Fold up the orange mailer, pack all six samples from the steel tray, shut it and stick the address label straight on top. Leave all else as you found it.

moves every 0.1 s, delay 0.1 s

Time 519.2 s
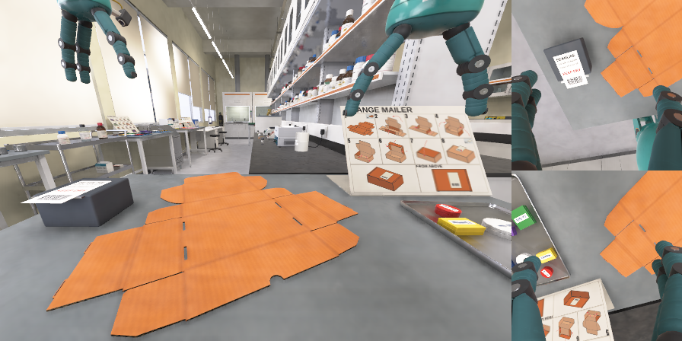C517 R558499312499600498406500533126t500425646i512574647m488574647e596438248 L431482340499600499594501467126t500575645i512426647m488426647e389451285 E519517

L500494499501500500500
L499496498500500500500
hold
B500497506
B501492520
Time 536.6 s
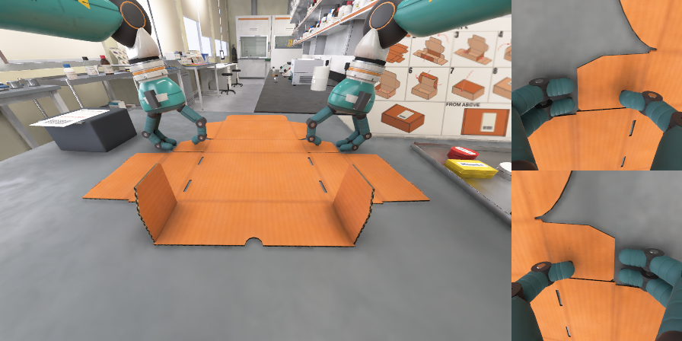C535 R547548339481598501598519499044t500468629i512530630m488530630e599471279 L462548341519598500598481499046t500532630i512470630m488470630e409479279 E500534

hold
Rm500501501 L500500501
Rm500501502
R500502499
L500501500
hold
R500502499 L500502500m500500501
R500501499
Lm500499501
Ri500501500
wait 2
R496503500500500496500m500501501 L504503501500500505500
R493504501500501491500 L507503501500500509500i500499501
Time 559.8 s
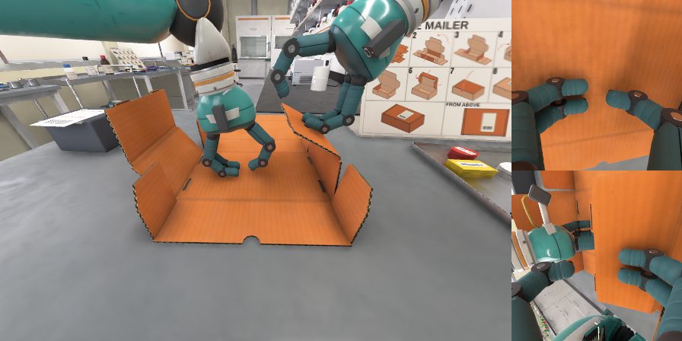C535 R518518313432574501574568498044t500468629i512530630m488529630e617463267 L500547313524597500597476498018t500518629i512483631m488484630e418484282 E500534

R545490500500500482500m500501500 L496483492m500494505
R541487499500500482500 L495467488502500500500i500499500m500495503
R529478499500500481500 L494460486505500502500i500502499m500501498e489472500
R513484492502501483500t500510500i500492500m500491500 L492464482507499504500i500503498m500504496e489472499
R499504481507502487500t500513500i500488500m500488500 L489470476509499505500
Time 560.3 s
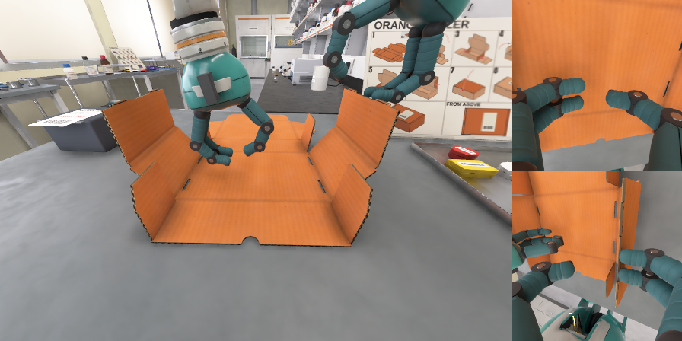C535 R538510312460591502591540498045t500468629i512530630m488530630e619450263 L498535309523597504597477497021t500518629i512481632m488479634e413477282 E500534

R493520473511502489500t500511500i500488500m500488500 L487479470510499505500
R491522470512502490500t500499500i500499500m500500499 L484487465510499505500m500501499
R489521470512502491500t500504497i500497498m500496498e493497506 L478495467510499505500
R489522470512502491500t500499500i500497500m500498500e488500512 L471501473510499505500
R489522470512502491500t500502501i500497501m500497501e482505518 L465506481509499505500
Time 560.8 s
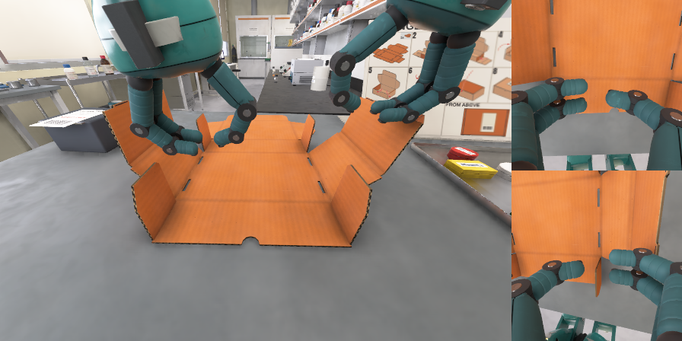C535 R536519297482596523598518501022t500480628i512519629m488519629e616446265 L487524292513596526599488496018t500518629i512483631m488483631e403467277 E500534

R489523470512502492500t500502500i500498500m500498500e475512524 L462509490509499505500
R492516478510501494500t500510495i500493497m500492497 L470507496507499504500
R496508490t500502499i500498499m500498499 L486505498503500502500
Rt500505498i500495498m500495498
Rt500496503i500503502m500504502
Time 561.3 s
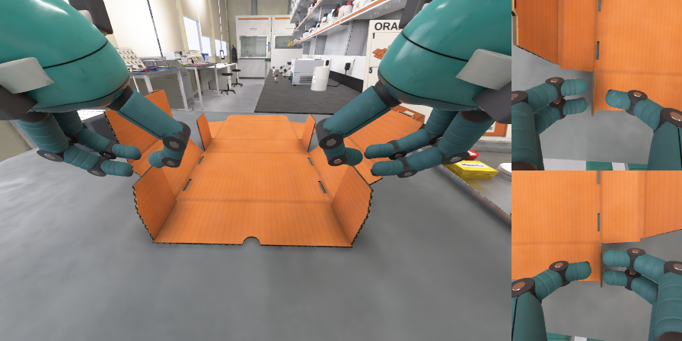C535 R532527286493592538600507501011t500485627i512514629m488513628e608450273 L473527288507592538600495496018t500518629i512483631m488483631e394467272 E500534

hold
Rm500504502
hold
L499501501
hold
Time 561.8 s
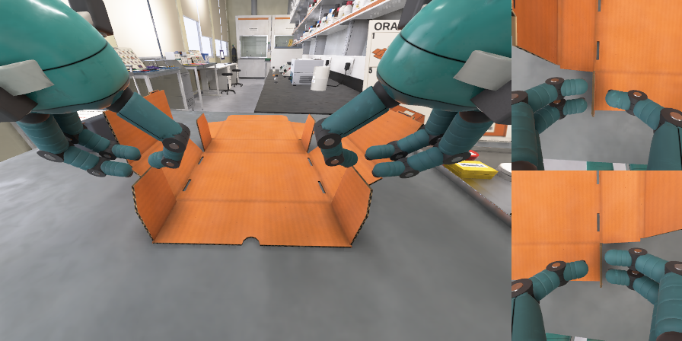C535 R532527286493593537600507501017t500482629i512516630m488517630e608450273 L473527288507593537600495495018t500518629i512483631m488483631e394468271 E500534

hold
hold
R501511500 L500510499499500500500
R502521499498500500500 L500520499498500500500
R502525499497500500500 L500525499498500500500
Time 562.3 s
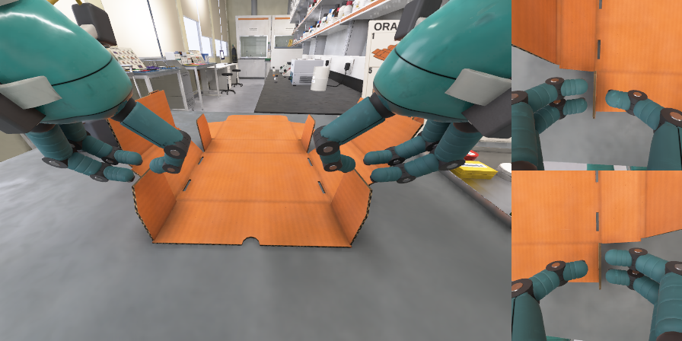C535 R533531286493593536600507501017t500482629i512516630m488517630e608453273 L473532288506593536600495496018t500518629i512483631m488483631e394470271 E500534

R501522500498500500500t500505500i500496500m500496500 L500522499498500499500t500496500i500504500m500504500
R501513499t500506500i500495500m500495500 L500514499i500505500m500505500
R500504499m500495500 Lt500496500i500505500m500505500
Rt500503500i500495500m500495500 Lt500497500i500505500m500505500
Rt500503500i500495500m500495500 Lt500497500i500505500m500505500
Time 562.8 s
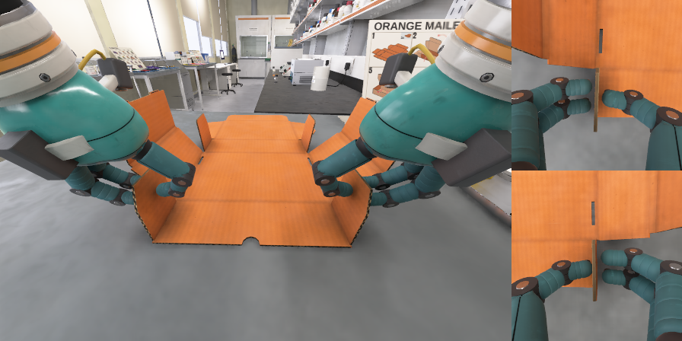C535 R533537286493594534600507501007t500488629i512512630m488512630e608458274 L473538288507594534600494496009t500514629i512488631m488487631e394474271 E500534

Rt500503500i500495500m500495500 Lt500497500i500505500m500505500
Rt500504500i500495500m500495500 Lt500496500i500505500m500505500
Rt500499500i500499500m500500499 Lt500496500i500505500m500505500
Rt500505496i500495497m500496497 Lt500498498i500502498m500502498
Rt500512491i500490493m500491494 Lt500492494i500507495m500507495
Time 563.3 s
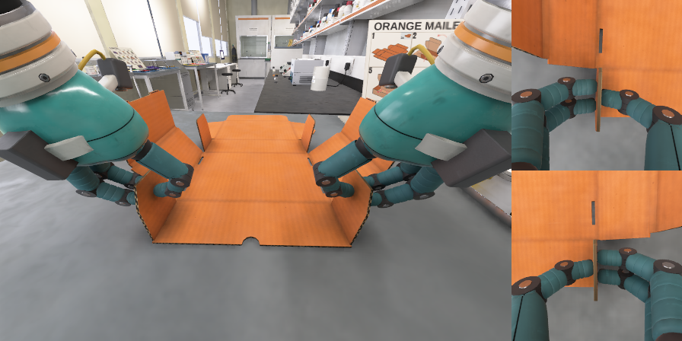C535 R533537286493594534600507501000t500490629i512507631m488507630e608458274 L473538288507594534600494496000t500510630i512493631m488493631e394474270 E500534

Rt500516487i500487491m500488492 Lt500486489i500512492m500511492
Rt500515489m500489493 Lt500485488i500513491m500512492
Rt500516489i500486492m500488493 Lt500484489i500514492m500513492
hold
R500500501498500500500m500487493 L500500501498500501500
R500498506489500499500i500486491 L500497505489500502500i500514491
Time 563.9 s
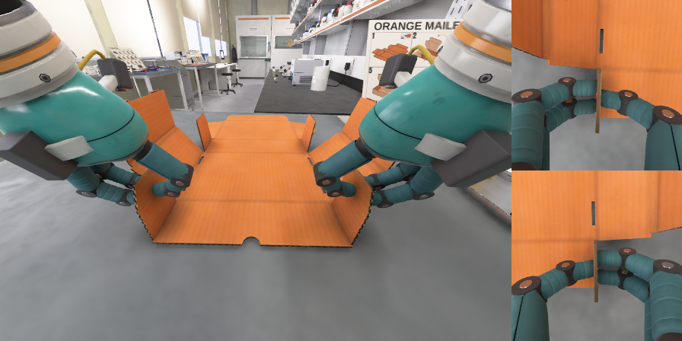C535 R533537286493594534600507500000t500492629i512507630m488506629e608458274 L473538288507594534600494496000t500509629i512494630m488494630e394475271 E500534

R500495510480500498500 L501494510480500502500
R500495513474500498500 L501494514475500502500
R499496514472500498500 L501496515473500502500
R499498514472499498500 L502497515472500502500
R499500513472499498500 L501499514472500502500
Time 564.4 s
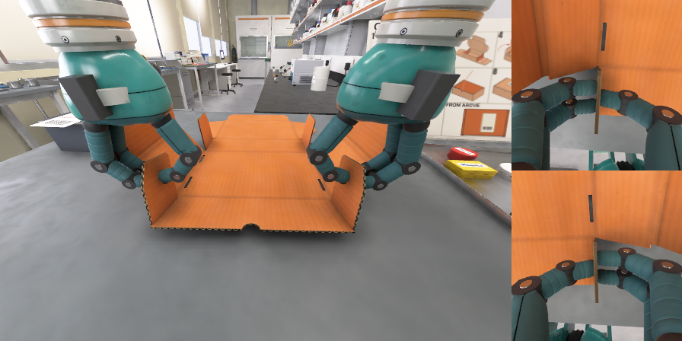C535 R533535291497600494600503497000t500491629i512506629m488506630e603455276 L473536293502600494600497498000t500509629i512494630m488494631e401471276 E500534

R499502513473499498500 L501501514473500502500
R499504513475498499500 L501503514476501502500t500484488m500514490
R500507513 L501506514486501502500
R500511513t500516487i500487493m500487490 L501509515498500501500
R501516514503500499500 L500515516504499500500
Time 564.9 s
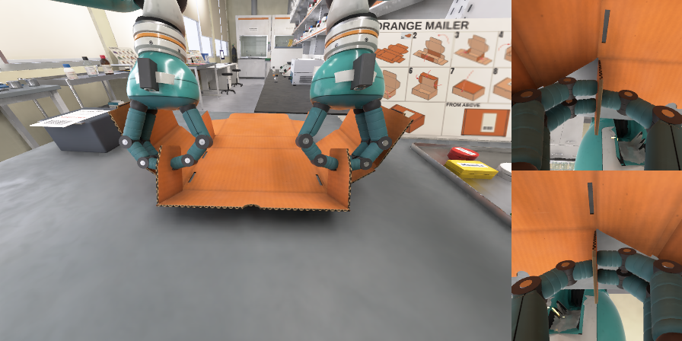C535 R532536298498591458600501498000t500491629i512507629m488506630e592462282 L474536299499590457600500497000t500509629i512494629m488494630e413474282 E500534

R502521515505500499500 L499520517505499500500
R503526515506500499500 L499526517506499501500
R503527511506500499500t500512493i500489494m500489495e500507502 L499527512506499501500t500488493i500511494m500511495
R502514499507500499500t500504499i500496498m500495499e506498499 L499514501507499501500t500496498i500504498m500504498
R501496490509499500500t500499501i500500499m500499500 L498497491509500501500t500501501i500500499m500500501
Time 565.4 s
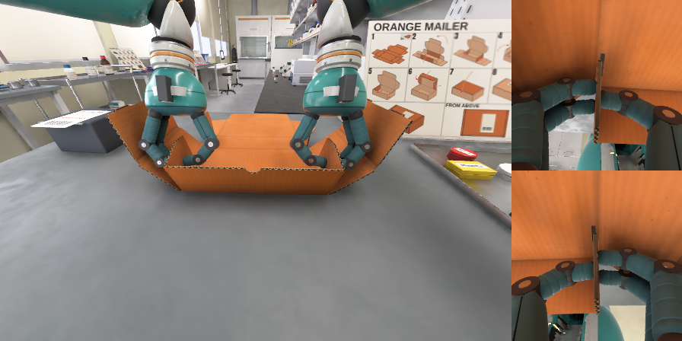C535 R532543305499594465600500497000t500492626i512507631m488508629e591463283 L474543307500594465600499498000t500508627i512493630m488493629e414476282 E500534

R501485488507500500500t500497501i500502499m500502500 L499486488508500500500t500503501i500499499m500498500
R500485487504500500500t500496500i500503499m500503499 L499486486t500504501i500497500m500497500
R501483487505501503500t500496500i500504500m500504500 L498484487504499497500t500504500i500496500m500496499
R503478491507501505500t500494501i500508501m500507501 L498478491507499495500t500507500i500491500m500492500
R502471507506501504500t500495502i500506501 L499471507506499496500t500505501m500493501
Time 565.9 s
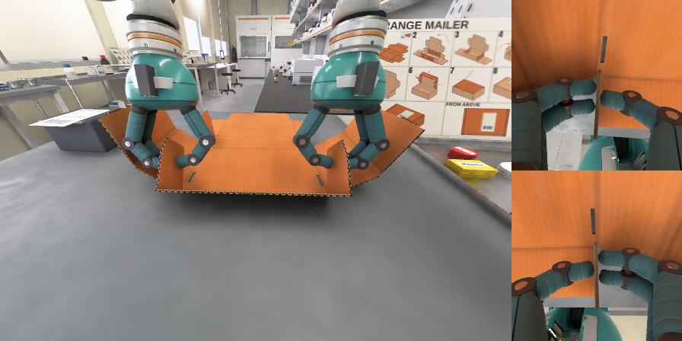C535 R533534298496597477600503497007t500487627i512511630m488511629e600455278 L473535300503597476600497498007t500514628i512490630m488490629e405470278 E500534

R501469526503500501500m500505501 L500468526504499498500i500495501
R501479541502500500500t500498501i500502500 L500479542
R501493548 L500493549501500500500
R501502551502500501500 L500501551502500500500
R501505550503500501500 L500504551503500500500
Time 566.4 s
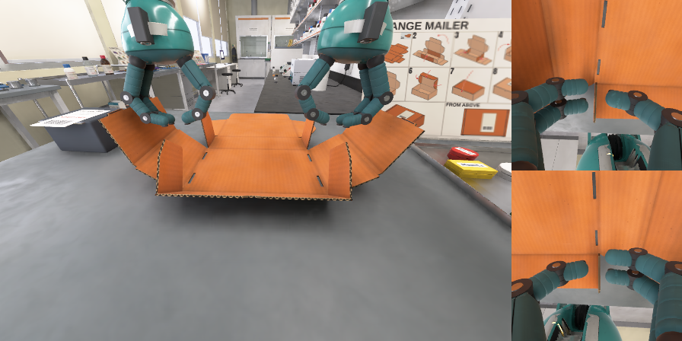C535 R533524317493598482600506497017t500482629i512517631m488517630e593454281 L474525319506598482600494499018t500518629i512483631m488484630e413466283 E500534

R502507550 L501505552504500499500
R502507546502500500500 L500505549
R501506528502500500500 L500504530502500500500
R500503510
L500501501
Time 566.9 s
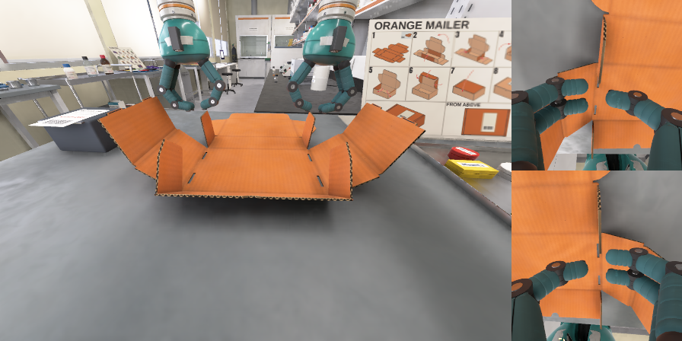C535 R534527338492599485600507497017t500482629i512517631m488517630e581459285 L474527341507599485600493499018t500518629i512483631m488484630e428467287 E500534

hold
hold
L500501500
hold
hold
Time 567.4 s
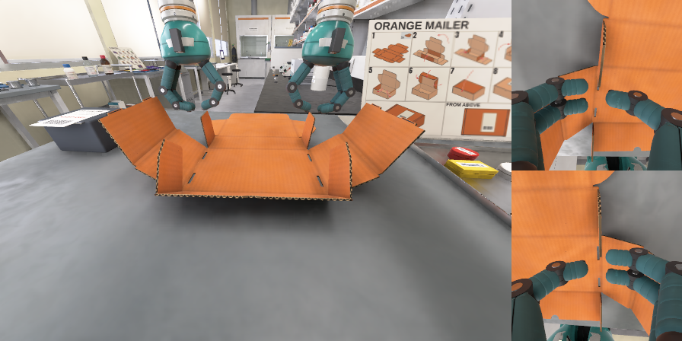C535 R534527339493599486600507497017t500482629i512517631m488517630e581459286 L474527341507599486600493499018t500518629i512483631m488484630e428467287 E500534

R500501500
R500501501
hold
hold
hold
R500511506501501500500 L502511506501501500500
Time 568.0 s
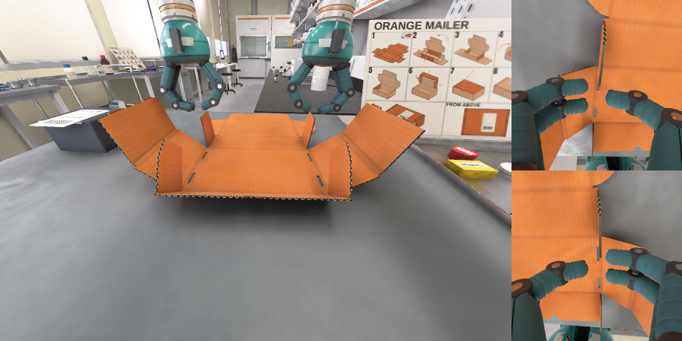C535 R534527339493599486600507497017t500482629i512517631m488517630e581459286 L474527341507599486600493499018t500518629i512483631m488484630e427467287 E500534

R501521512502501499500 L503521513502501499500
R502526514502501499500 L503525515502501499500
R501521513502501499500t500505500i500496500m500496500 L502521514503501499500t500495500i500504500m500504500
R501513508t500506500i500495500 L502513508t500494500i500505500
R500504503501500500500i500495500m500495500 Li500505500m500505500
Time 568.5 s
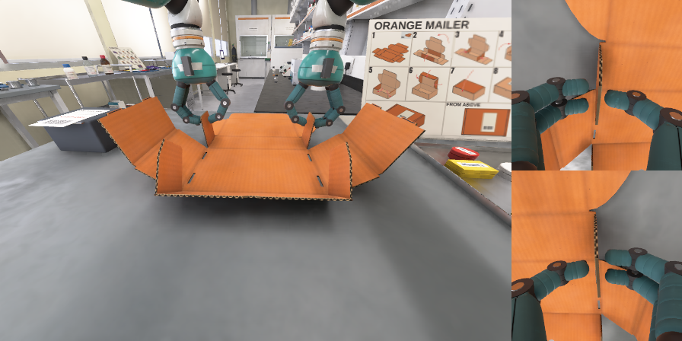C535 R535537345494599489600506495011t500486629i512514631m488514630e575465287 L475538347508599489600491497011t500514629i512486631m488486630e435472288 E500534

Rt500503500i500495500m500495500 Lt500497500i500505500m500505500
Rt500503500i500495500m500495500 Lt500497500i500505500m500505500
Ri500495500m500495500 Lt500497500i500505500m500505500
Rt500503500i500495500m500495500 Lt500496500i500505500m500505500
Rt500499500i500495500m500495500 Lt500501500i500501500m500500499
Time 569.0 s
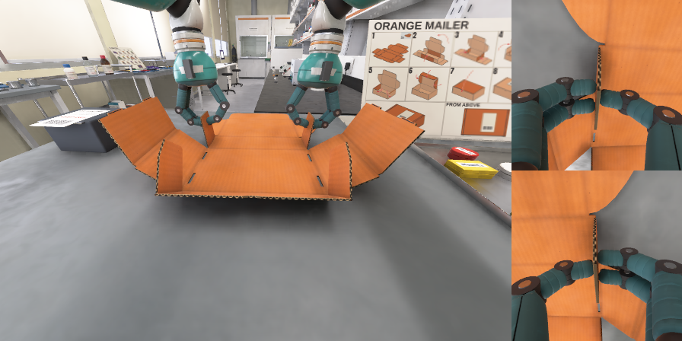C535 R535537345494599490600506496001t500490630i512508631m488508631e575465287 L475538347508599490600492497000t500510630i512493631m488492631e435472288 E500534

Rt500505496i500496497m500496497 Lt500495496i500505497m500504497
Rt500512491i500491493m500492494 L500501500t500488491i500510493m500509494
Rt500517487i500488491m500489491 Lt500484488i500513491m500513492
Rt500515489m500489493
R500500499501500500500t500516489i500487492m500488492 L500499500501500500500t500485489i500514491m500513492
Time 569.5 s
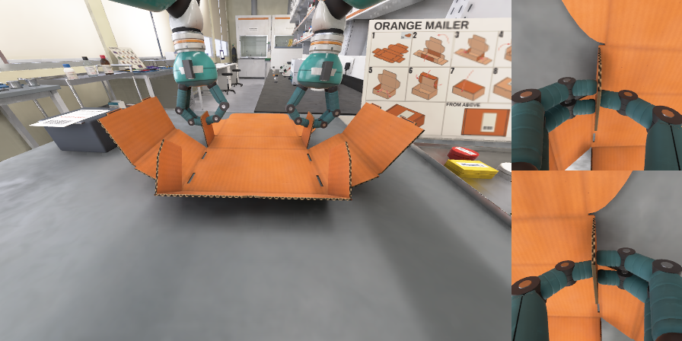C535 R535537345494599490600506496000t500491628i512506630m488506629e575465287 L475538347508599490600492497000t500508628i512494630m488493629e434472288 E500534

R499498496507500499500e517489497 L500498496506500500500
R499496492513500499500e530481494 L501498491512500501500
R499494489515500499500m500487492 L500497487515500501500
R499496486518500498500 L500498485518499501500
R499497485522500498500 L501498483521499501500
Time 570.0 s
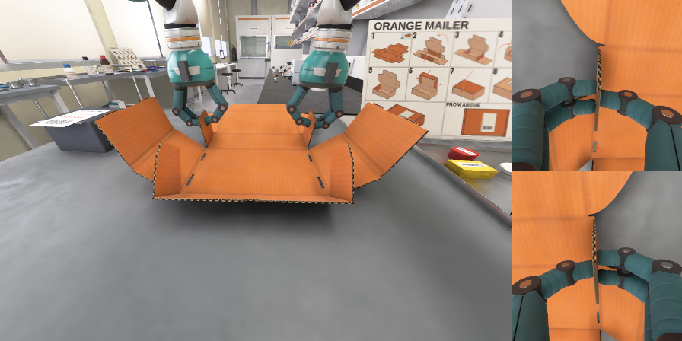C535 R535536341497599513600503497000t500492629i512506631m488506630e588457283 L475536343506599513600495496000t500508628i512494630m488493629e417470284 E500534

R498498483524501498500 L501500480523500502500
R497498480526501498500 L501502478525500502500
R497500479527501498500 L502503478526500501500
R498501481526501498500 L502505479526499501500
R497503483520501499500 L501508481519499501500e493511495
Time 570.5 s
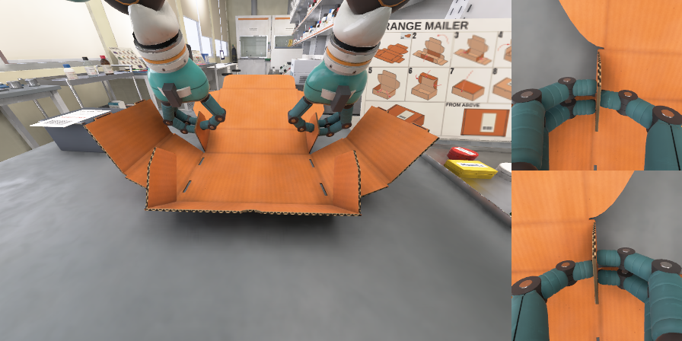C535 R534535331502583556600500497000t500492629i512506631m488506629e597453279 L476535334503582557600499496000t500508628i512494631m488494629e403471278 E500534

R497508485506501500500 L501512483505500501500
R498513486494500500500i500486490 L500517484493500501500
R499517485487500500500 L499521484486500501500
R500521486483500500500 L499525485483500501500
R500524489482499500500 L499526488482500501500
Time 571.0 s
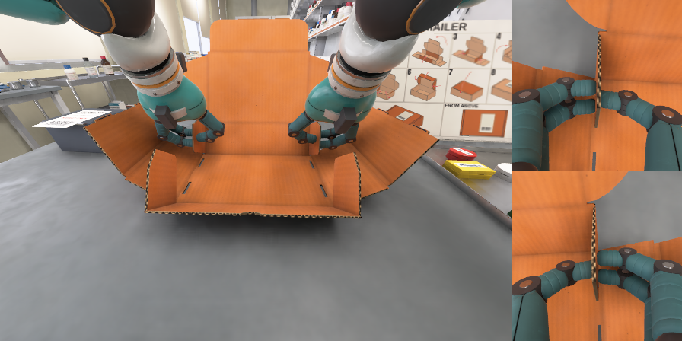C535 R533540323502586551600500496000t500492628i512507629m488507630e598455280 L476540325502586551600499497000t500508627i512493629m488493630e403472278 E500534

R499520494486499500500 L500521493486501501500t500492495i500509496m500508495
R499512500 L500509499492501501500t500499500i500502500m500501499
R499505501497500500500 L500499502t500502500i500499500m500499499
R500504501t500514491i500485493m500486490 L501494502t500503500i500498500m500497499
L501486502499501499500t500501500i500499500m500500499
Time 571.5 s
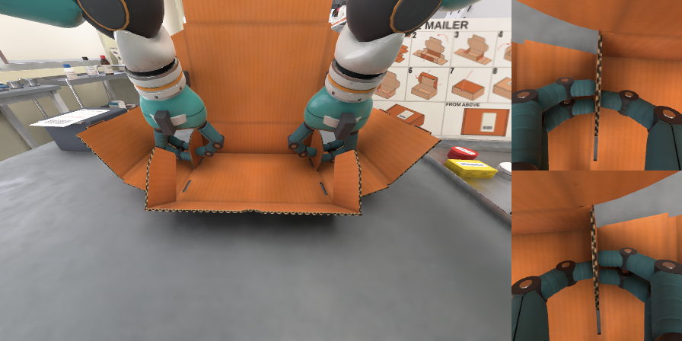C535 R533543320501591541600500496000t500492627i512507629m488507631e597456280 L475543322502592539600500497001t500510628i512492629m488492630e404472278 E500534

L500475501497501497500t500501500i500499500m500499500
L500469500495502495500t500509501i500490501m500490501
L500468498494502495500t500518503i500482501m500481501
L502471494494502495500t500518502i500481501m500481501
Ri500486493m500485489 L504476486495501494500t500512500m500487500
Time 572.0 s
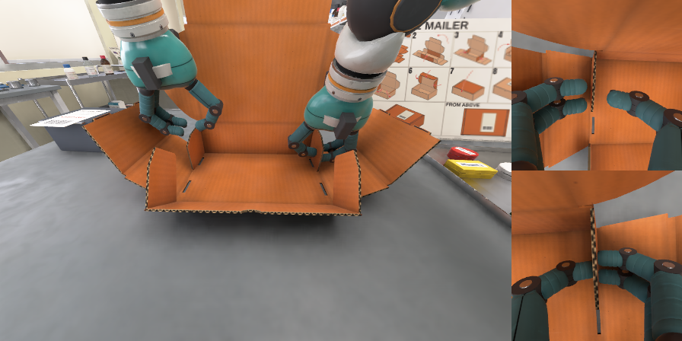C535 R533543320501591540600500496000t500492628i512507629m488507631e597456280 L476528322509594533600492494027t500523630i512479631m488479631e400465276 E500534

L506483478495501494500
L508491473494502494500
L509496471494502495500
L510499470495502495500e494498496
L510500470495502494500
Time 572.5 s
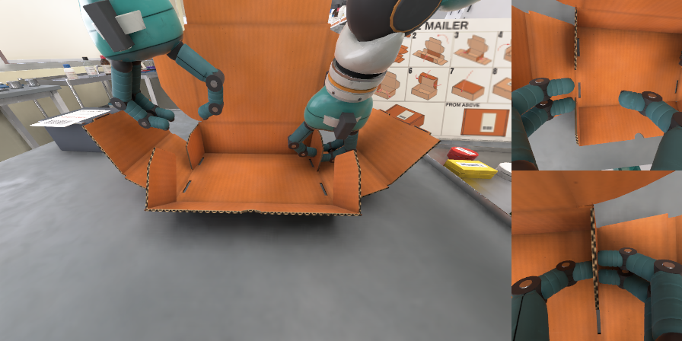C535 R533543320501591540600500496000t500492628i512507629m488507631e597456280 L481521306521595522598480492045t500531629i512470631m488470631e395462273 E500534

L509500470494502494500
L508500475495501495500
Rt500514492m500485488 L504500488
hold
hold
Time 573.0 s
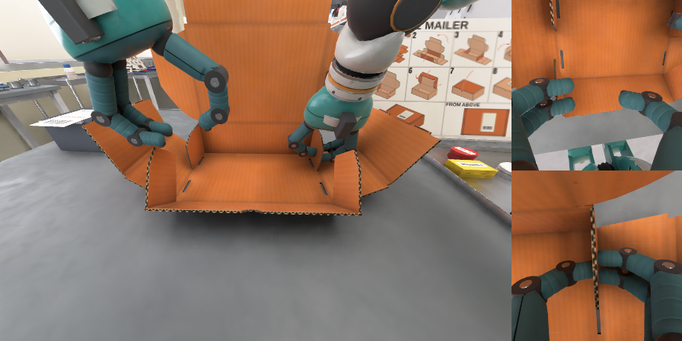C535 R533543320501591540600500496000t500492628i512507629m488507631e597456280 L484521296528595516596473492045t500531629i512470631m488470631e393462271 E500534

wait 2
Rm500484487 L500508499
L500515498
L500513507
L500507519499500500500
L501509525497500500500
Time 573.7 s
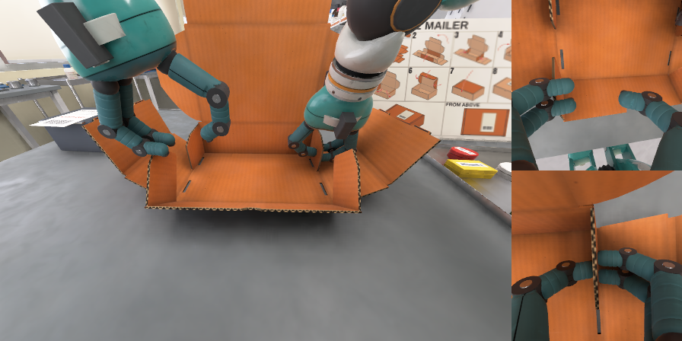C535 R533543321501591541600500496000t500492628i512507629m488507631e597456280 L484524298528595516596473492044t500531629i512470631m488472629e394465272 E500534

L501511526496500499500m500497503
L500513524496500499500m500496503
L500515521496500499500
L500517519495500499500m500495504
Ri500487494m500484486 L500517515495499499500
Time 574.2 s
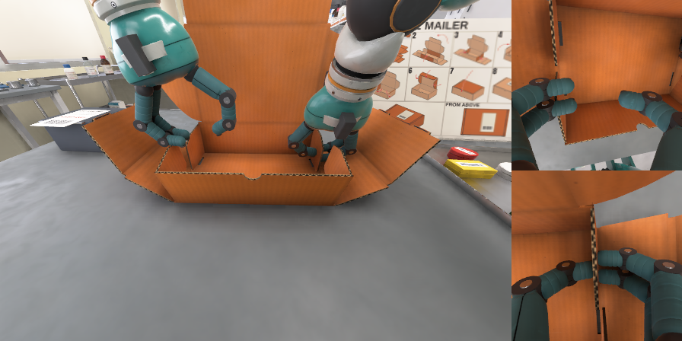C535 R533543321501591541600500496000t500492628i512507629m488507631e597456280 L484529310527596509596473494044t500531629i512470631m488472629e400469276 E500534

L500515508
Rt500510495i500490496m500487490 L500513502m500495503
R501502498498499500500t500504498i500496499m500495497 L499511500500500499500
R502499496t500499500i500501500m500501500 Lm500492504
R501496496t500498500i500502500m500502500 Lm500490505
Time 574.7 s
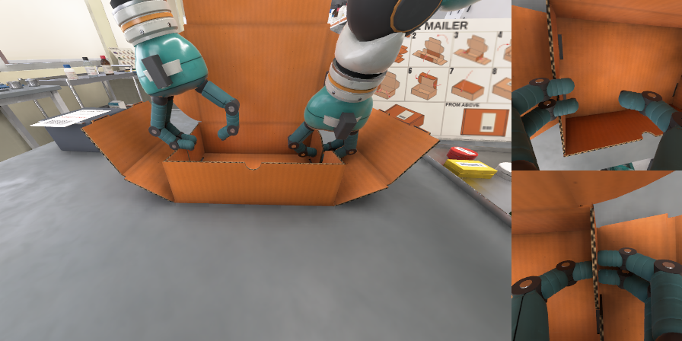C535 R533543320501592540600501497000t500492628i512507630m488507631e598455279 L485532313527596506596474495043t500531629i512470631m488474629e401470277 E500534

R500490498t500500499i500501500m500500499 L499509499
R500473497t500499499i500501499m500501499e503480495 Lm500489505
R500457494t500494501i500506500m500508500e506470491 Lm500489504
R500450493499499502500t500483501i500515501m500516499e511469487 Li500498501
R503451492498498505500t500475500i500519501m500521499e518473482 Lm500493503
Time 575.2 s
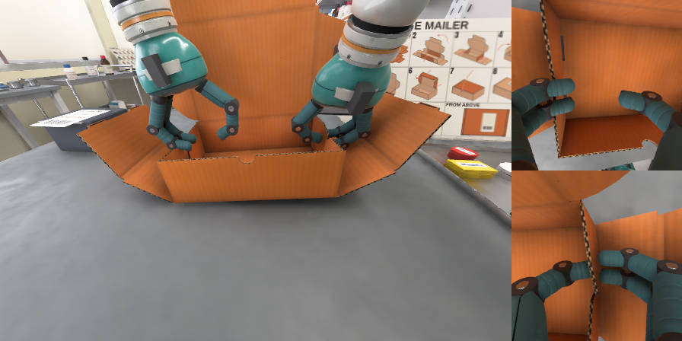C535 R534532317501592539600501497005t500488628i512510629m488511631e600448277 L484532314526596507596474495045t500531629i512471630m488468631e401470277 E500534

R512456491497496512500t500483501i500516501m500515500
R522463491495493519500t500494501
R537480490494492522500 Lm500494503
R547495489494492523500 Li500498502
R548506491494492523500t500501500
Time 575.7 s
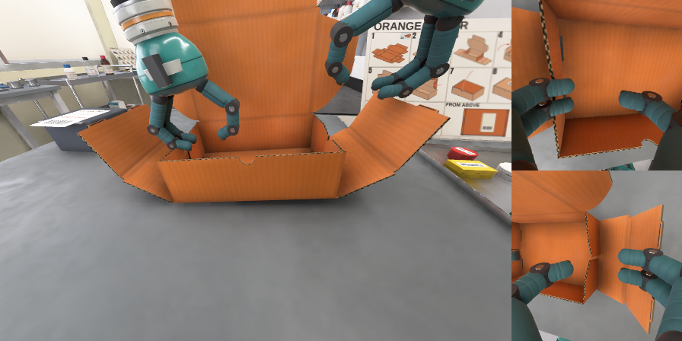C535 R542511312473591532596527505045t500467630i512530631m488530631e622440257 L485532314526596507596474495045t500531629i512470630m488469631e401470277 E500534

R545512493495493522500e531520452
R539521495495493521500e521524467 Le497502498
R532531498495492521500
R522526500497494516500
R509513500499497508500 Li500498502
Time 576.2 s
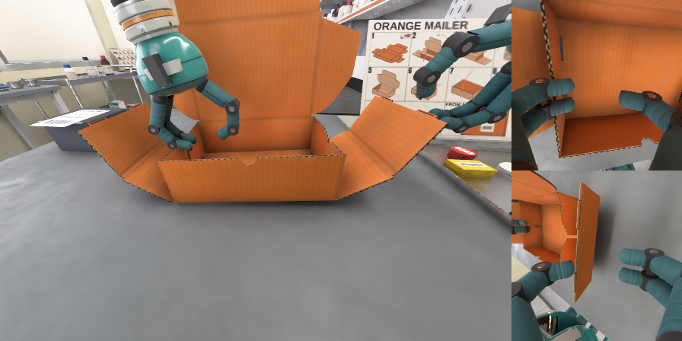C535 R566521308433572518574567511045t500468630i512530631m488531631e637453235 L485532314526596507596474495045t500531629i512470630m488469631e401469277 E500534

Li500497502
hold
Lm500494504
hold
hold
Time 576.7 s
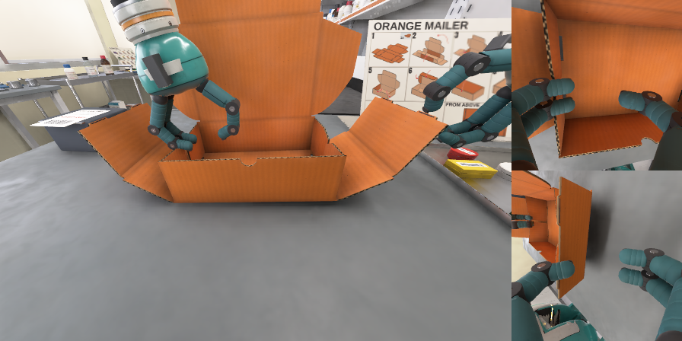C535 R567522308429569517571569513045t500468630i512530631m488531631e638454235 L485532314526596507596474495045t500531629i512470631m488470631e401469277 E500534

Lm500493503
hold
R499504500 Lm500492503
R497522498500501500500
R494539496 Lm500491502
